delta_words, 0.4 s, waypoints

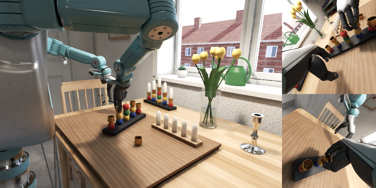R -102 249 801, 0 100 -1, -25 1 97, 21, tips 13 29 124, 24 65 125, 6 65 125. L -139 250 991, 0 100 0, -98 0 21, 52, tips 15 -13 124, 24 -80 126, 6 -80 125. Base. Camera 374, 0 23 97, 100 0 0

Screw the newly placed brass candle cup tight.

R left 1 away 1 cw 39 close 15t505514496i499493498m500495498 L right 0t500500500i500499499m500500500 B500500500
